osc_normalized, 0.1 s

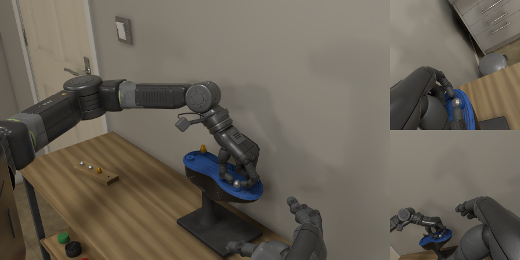R 462 -99 356, -21 95 -22, 93 27 25, 96, tips 15 -12 123, 21 106 124, 4 106 125, -13 107 122, -28 104 102. L 535 246 207, -1 1 -100, -61 79 1, 11, tips 18 -29 106, 18 -64 107, 6 -45 64, -10 -43 57, -22 -42 51. Base. Camera 246 -622 785, 20 88 -43, 97 -24 -6

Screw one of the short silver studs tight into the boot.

[0.002, -0.002, -0.001, 0.000, 0.000, 0.000, -1.00, 0.000, 0.000, 0.000, 0.000, 0.000, 0.000, 0.000, 0.000, 0.000, 0.000, 0.000, 0.000, 0.000, 0.000, 0.000, -0.001, 0.002, -0.001, 0.003, -0.005, 0.240, 0.76, -0.006, -0.002, 0.001, 0.000, 0.000, 0.000, 0.000, 0.000, 0.000, 0.000, -0.006, -0.009, 0.006, 0.006, 0.021, 0.000, 0.000, 0.000]
